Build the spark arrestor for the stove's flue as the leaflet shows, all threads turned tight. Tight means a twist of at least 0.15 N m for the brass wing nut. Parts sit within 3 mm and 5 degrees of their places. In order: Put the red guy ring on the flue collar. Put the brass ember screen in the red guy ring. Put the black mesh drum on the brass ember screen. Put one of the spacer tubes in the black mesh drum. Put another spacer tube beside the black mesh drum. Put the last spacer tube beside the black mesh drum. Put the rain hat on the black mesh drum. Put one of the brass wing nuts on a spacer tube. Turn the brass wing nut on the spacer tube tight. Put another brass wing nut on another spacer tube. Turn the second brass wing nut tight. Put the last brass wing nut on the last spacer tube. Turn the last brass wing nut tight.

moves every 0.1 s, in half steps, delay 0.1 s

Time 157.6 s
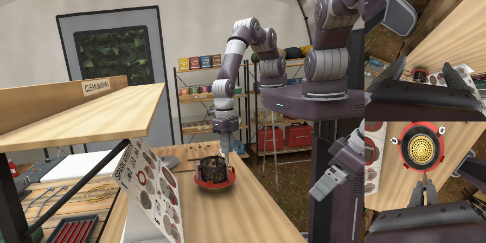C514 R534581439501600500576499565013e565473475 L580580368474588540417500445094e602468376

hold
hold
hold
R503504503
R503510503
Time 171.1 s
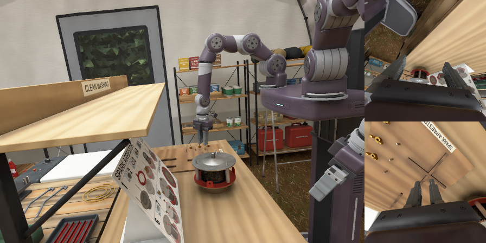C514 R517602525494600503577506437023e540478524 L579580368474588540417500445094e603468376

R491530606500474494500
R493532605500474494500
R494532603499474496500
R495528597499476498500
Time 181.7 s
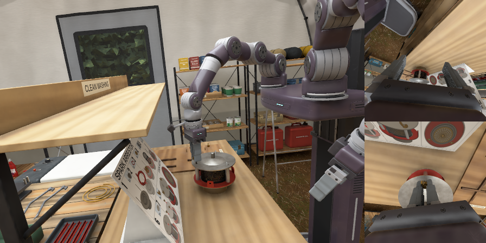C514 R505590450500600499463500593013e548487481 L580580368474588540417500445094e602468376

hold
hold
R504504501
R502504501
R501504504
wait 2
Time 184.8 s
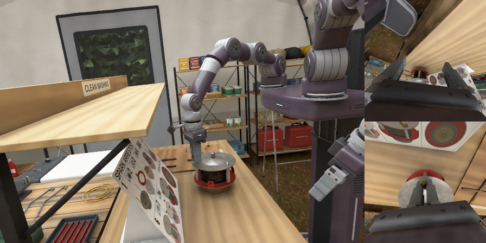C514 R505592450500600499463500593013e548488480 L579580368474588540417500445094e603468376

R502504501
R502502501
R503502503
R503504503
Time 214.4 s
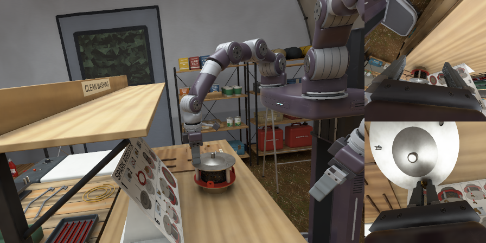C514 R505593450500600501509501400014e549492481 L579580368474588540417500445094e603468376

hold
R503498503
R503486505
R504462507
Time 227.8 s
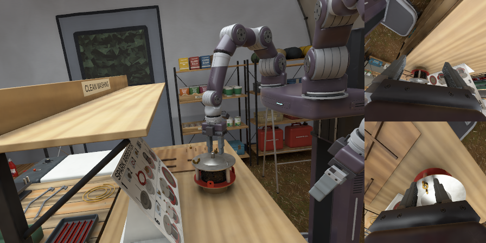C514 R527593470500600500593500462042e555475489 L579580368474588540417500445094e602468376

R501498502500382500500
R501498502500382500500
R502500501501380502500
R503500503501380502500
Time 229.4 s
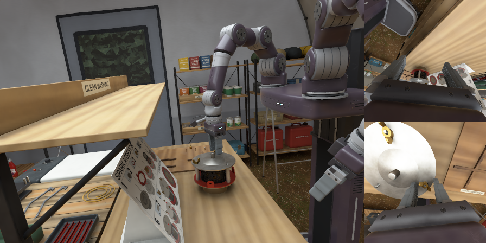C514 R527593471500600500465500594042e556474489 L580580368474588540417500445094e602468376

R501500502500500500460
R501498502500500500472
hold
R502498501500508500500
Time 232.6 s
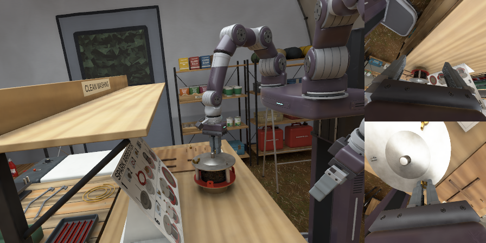C514 R527593471501600500426500567013e555475489 L580580368474588540417500445094e602469376

R500500500501500502500
R500500500498484501500
R501498502500442500500
R503498503500402500500
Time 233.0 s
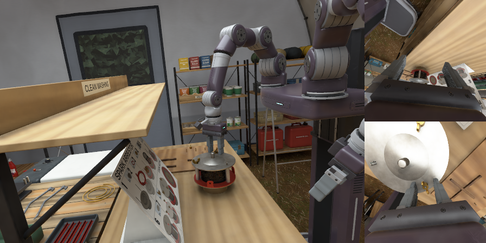C514 R527593470500600500417500555042e555475489 L579580368474588540417500445094e602468376

R503498503500386500500
R501498502500382500500
R501498502500380500500
R502498501500380500500
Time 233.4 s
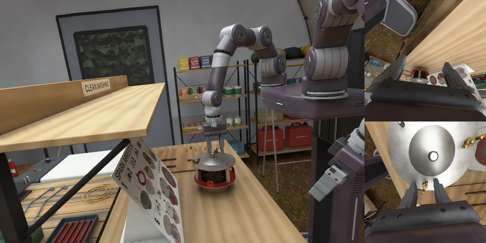C514 R527593470500600500402500482042e555475489 L580580368474588540417500445094e602468376

R502498501500380500500
R502498501500382500500
R501498504500382500500
R501498504500382500500
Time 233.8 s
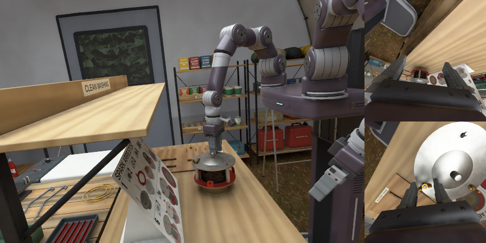C514 R527593470500600500453500412042e556475489 L580580368474588540417500445094e602468376

R502498501500382500500
R502498501500382500500
R501498502500380500500
R501498502500382500500
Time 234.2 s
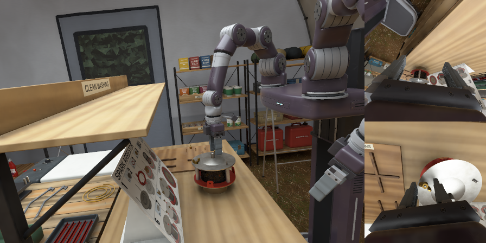C514 R527593471500600500549500413042e556475489 L580580368474588540417500445094e602468376

R502498501500382500500
R502498501500382500500
R502498501501380502500
R501498502501380502500
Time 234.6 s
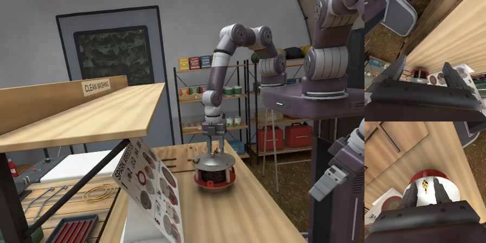C514 R527593470500600500599500484042e556475489 L579580368474588540417500445094e602468376

R502498501500382500500
R502498501500382500500
R501500504500382500500
R501498504501380502500
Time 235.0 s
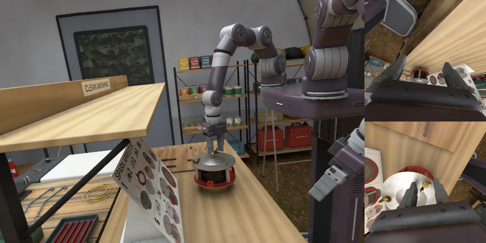C514 R527593470500600500575500566042e555475489 L580580368474588540417500445094e602468376

R501498502501380502500
R502498501500382500500
R502498501500384500500
R502498501500390500500
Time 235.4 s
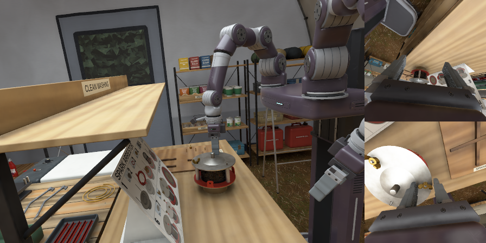C514 R527593470500600500495500600042e556475489 L580580368474588540417500445094e602468376

R502498501500430500500
hold
hold
hold
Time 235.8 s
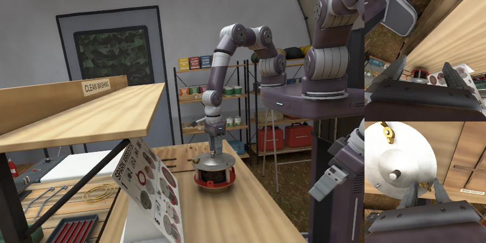C514 R527593470500600500465500594042e556475489 L580580368474588540417500445094e602468376

R501500502500500500460
R501500502500500500460
R501498502500500500472
R503498503
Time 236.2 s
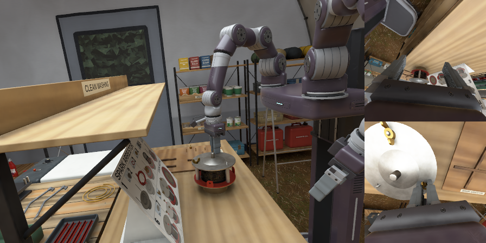C514 R527593470500600500465500594013e555475489 L579580368474588540417500445094e602468376

R503498503500526500500
R503498503500574500500
R503498503498608501500
R502498501500618500500
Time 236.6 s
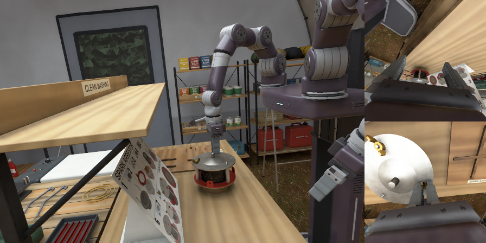C514 R527593471500600500512500599013e556475489 L579580368474588540417500445094e603468376

R502498501500620500500
R502498499500620500500
R500498500498620501500
R499498498498620501500
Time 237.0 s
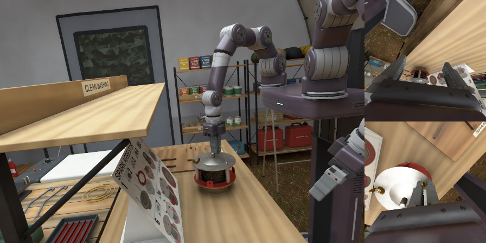C514 R527593471500600500585500553013e556475489 L580580368474588540417500445094e602469376

R499498498498604501500
R498498499500570500500
R498498499500548500500
R498498499499540502500
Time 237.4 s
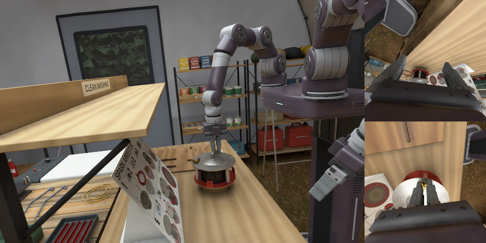C514 R527593471501600500600499497013e555475489 L580580368474588540417500445094e602469376

R499498498499538502500
R499498498500538500500
R499498498500558500500
R498498499499590502500
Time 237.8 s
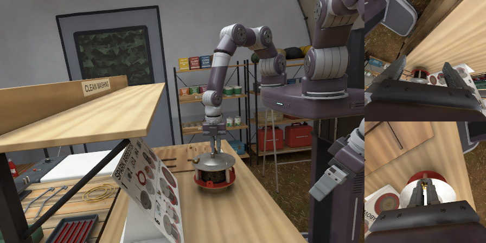C514 R528593471500600500593500462013e556475489 L580580368474588540417500445094e602469376

R498498499499610502500
R498498501498618501500
R500498500498620501500
R500498500500620500500
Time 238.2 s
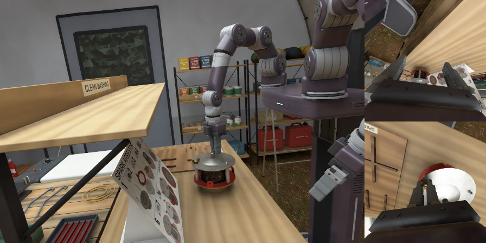C514 R527593471500600500532500405013e556475489 L580580368474588540417500445094e603468376

R500498500500618500500
R501498502500618500500
R501498502500620500500
R501498504501620502500
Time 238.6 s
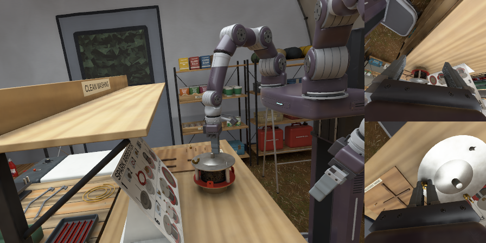C514 R527593470500600500456500410013e555475489 L580580368474588540417500445094e603468376

R501498504500620500500
R503498503500620500500
R503498503500620500500
R503498503500618500500
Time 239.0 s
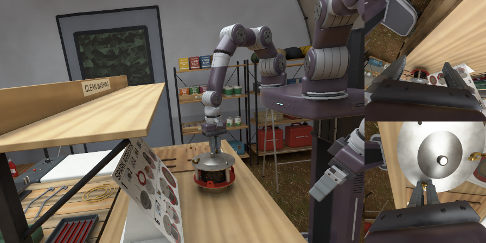C514 R527593470500600500402500479013e555475489 L579580368474588540417500445094e603468376

R505498503500620500500
R505498503500620500500
R503498503500594500500
R503498503500546500500
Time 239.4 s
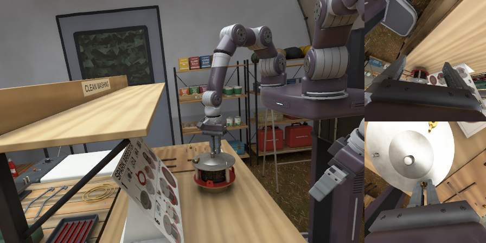C514 R527593470500600500425500567013e555475489 L579580368474588540417500445094e603468376

R503498503500508500529
R502498501500494500500
R502498501500466500500
R502498501500422500500
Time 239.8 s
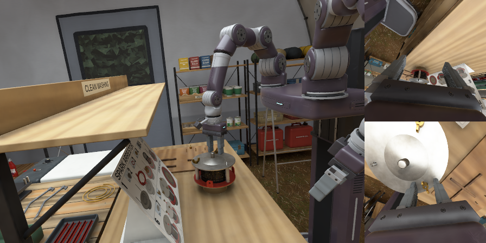C514 R527593470500600500421500562042e556475489 L580580368474588540417500445094e603468376

R501498502500392500500
R501498502500382500500
R501500502500380500500
R502498501500382500500
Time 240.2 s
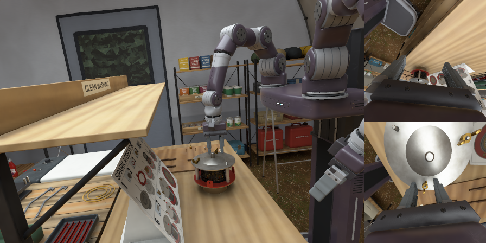C514 R527593470500600500400500493042e556475489 L579580368474588540417500445094e602468376

R502498501500382500500
R502498501500380500500
R501498504500380500500
R501498504500382500500
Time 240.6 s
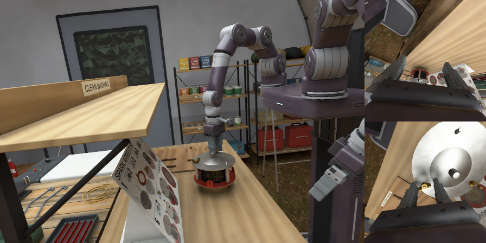C514 R527593470500600500453500412042e556475489 L580580368474588540417500445094e603468376

R501498502500382500500
R502498501500382500500
R502498501500382500500
R502498501500382500500
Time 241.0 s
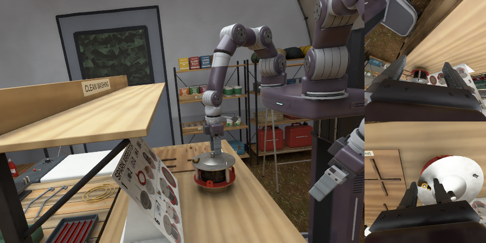C514 R527593470500600500539500408042e556475489 L580580368474588540417500445094e602468376

R501498502500382500500
R501498502500380500500
R502498501500382500500
R502498501501382502500
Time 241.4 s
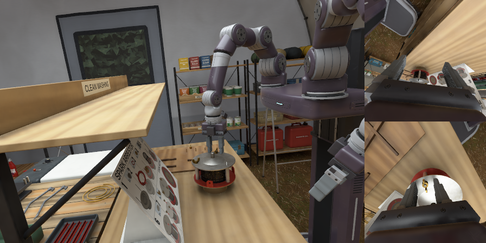C514 R527593470500600500593500462042e555475489 L579580368474588540417500445094e602468376

R501498502501382502500
R501498502500382500500
R503498503500382500500
R503500503500380500500
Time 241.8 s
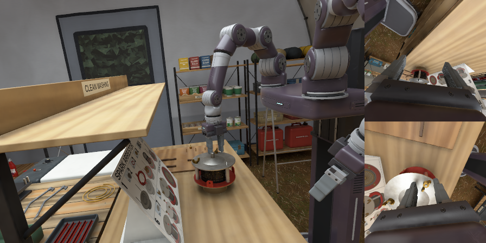C514 R527593470500600500582500557042e556475489 L580580368474588540417500445094e602468376

R502500501501380502500
R501498502501380502500
R501496502500382500500
R501498502500382500500
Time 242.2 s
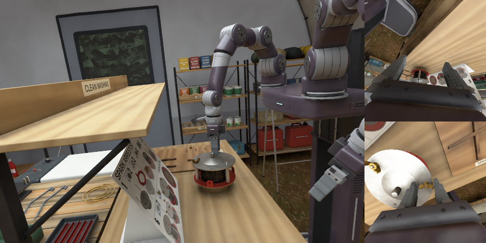C514 R527593470500600500506500600042e556475489 L580580368474588540417500445094e602468376

R502500501500408500500
R502498501500454500500
hold
hold
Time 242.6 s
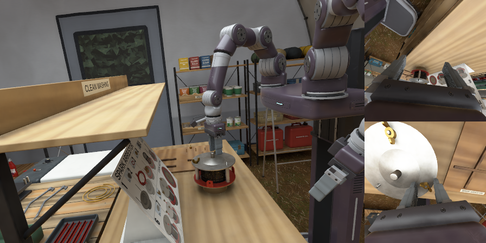C514 R527593470500600500464500593042e556475489 L579580368474588540417500445094e602468376

hold
R503500505
R506500507
R503498505
R503498503500500500460
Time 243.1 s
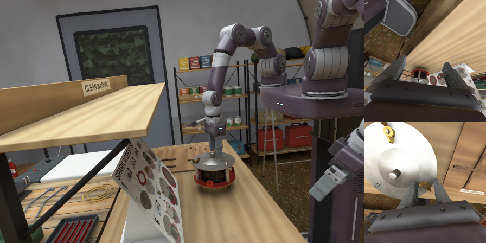C514 R528593471500600500465500594042e556474489 L579580368474588540417500445094e602468376

R502498501500500500460
R502498501500500500460
hold
R500498500498508501500
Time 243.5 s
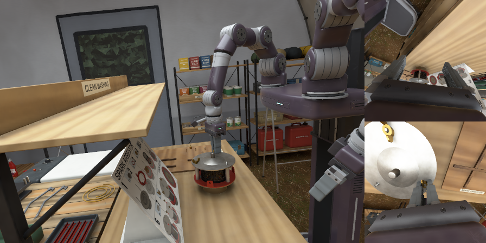C514 R528593471501600500465500594013e556474489 L580580368474588540417500445094e602468376

R500498500498550501500
R501498502500594500500
R501498502500616500500
R501498502500620500500
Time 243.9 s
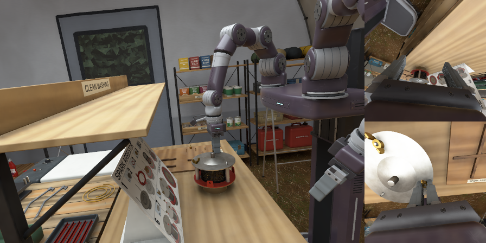C514 R528593471501600500511500599013e556474490 L580580368474588540417500445094e603468376

R501498502500620500500
R501498504500618500500
R501498504500620500500
R501498504500620500500
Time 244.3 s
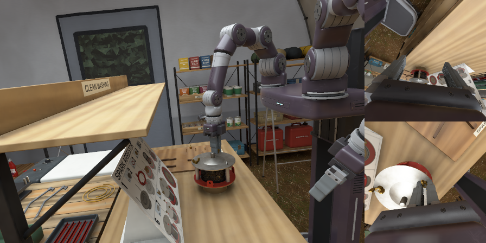C514 R528593471500600500578500562013e556474489 L580580368474588540417500445094e603468376

R503498503500620500500
R503498503500620500500
R503498503500618500500
R503498503499618498500
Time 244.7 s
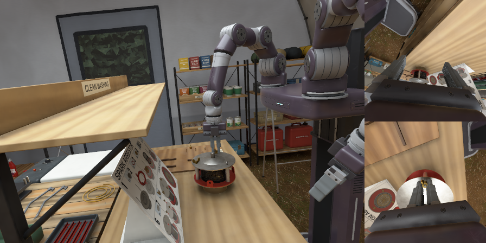C514 R527593471499600500597501477013e556474489 L579580368474588540417500445094e603468376

R505498503499620498500
R505498503500622500500
R502498501498620501500
R502498501498620501500
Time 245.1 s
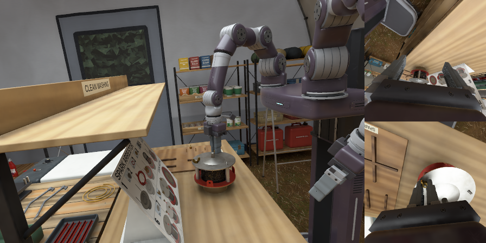C514 R528593471500600501532501405013e556474489 L579580368474588540417500445094e603468376

R502498501498620501500
R500498500498620501500
R500498500498618501500
R500498500498620501500
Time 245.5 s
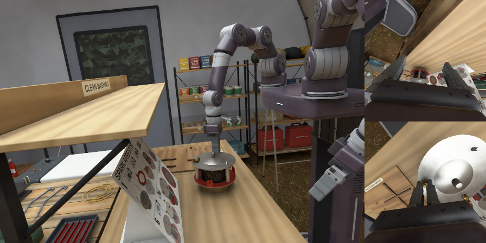C514 R528593472500600501446501416013e556475489 L580580368474588540417500445094e602468376

R499498498498620501500
R499498498498620501500
R499498498499618502500
R500498500499620502500
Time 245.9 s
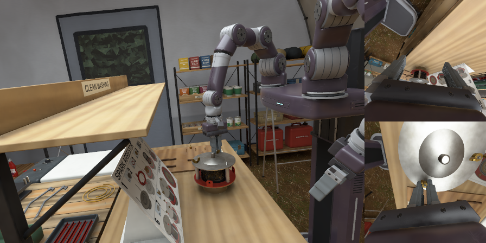C514 R528593471501600500401501490013e556475489 L580580368474588540417500445094e603469376

R499498498498620501500
R498498499500612500500
R498498499501570502500
R500500500499524502529
